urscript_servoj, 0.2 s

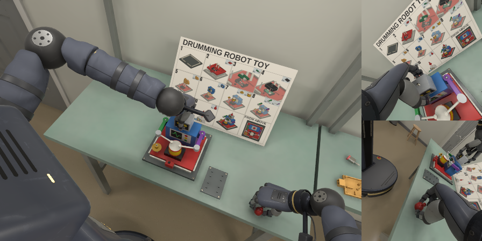R joints 103 86 -123 103 126 -61 -83, 391 -382 817, 0 0 -100, 11 99 0, 9, tips 15 30 124, 16 64 125, 7 44 69, -10 40 61, -21 40 55. L joints 110 7 -109 98 69 -74 98, 534 -55 936, 0 1 -100, -100 -3 0, 53, tips 15 -12 124, 24 -81 125, 7 -81 125, -10 -40 66, -21 -40 59. Torso joints 617. Base. Camera 65 -207 1591, 56 20 -80, 40 -92 5
servoj([1.8020, 1.5096, -2.1409, 1.7991, 2.1907, -1.0607, -1.4542]) # right
rq_move(231) # right
set_thumb([0.015, 0.030, 0.124]) # right
set_index([0.016, 0.064, 0.125]) # right
set_middle([0.007, 0.044, 0.069]) # right
set_ring([-0.010, 0.040, 0.061]) # right
set_little([-0.021, 0.040, 0.055]) # right
servoj([1.9125, 0.1271, -1.9004, 1.7120, 1.2096, -1.2940, 1.7069]) # left
rq_move(114) # left
set_thumb([0.015, -0.012, 0.124]) # left
set_index([0.024, -0.081, 0.125]) # left
set_middle([0.007, -0.081, 0.125]) # left
set_ring([-0.010, -0.040, 0.066]) # left
set_little([-0.021, -0.040, 0.059]) # left
set_torso([0.617])
set_base([0.000, 0.000, 0.0000])

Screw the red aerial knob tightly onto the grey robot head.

servoj([1.8045, 1.5096, -2.1377, 1.8032, 2.1885, -1.0630, -1.4468]) # right
rq_move(255) # right
set_thumb([0.016, 0.042, 0.120]) # right
set_index([0.017, 0.052, 0.121]) # right
set_middle([0.006, 0.044, 0.067]) # right
set_ring([-0.010, 0.040, 0.059]) # right
set_little([-0.021, 0.040, 0.054]) # right
servoj([1.9164, 0.1280, -1.8961, 1.7111, 1.2147, -1.2969, 1.7024]) # left
set_index([0.024, -0.082, 0.125]) # left
set_middle([0.007, -0.080, 0.125]) # left
set_ring([-0.010, -0.039, 0.066]) # left
set_little([-0.021, -0.039, 0.060]) # left
set_base([0.000, 0.000, 0.0001])
